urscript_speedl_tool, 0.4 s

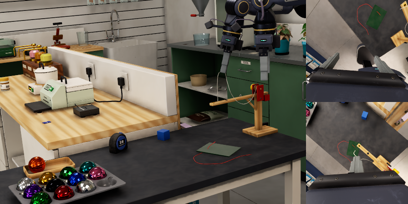R 233 293 1648, -25 97 -4, 28 11 95, 0. L 328 272 1422, 0 100 0, 28 0 96, 110. Camera 575, -2 23 97, 100 7 0

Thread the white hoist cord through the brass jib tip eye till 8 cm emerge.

speedl(in_tool([0.015, 0.018, 0.005, 0.00, 0.00, 0.00]), a=5) # right
rq_move(255) # right
speedl(in_tool([0.000, 0.000, 0.000, 0.00, 0.00, 0.00]), a=5) # left
rq_move(0) # left
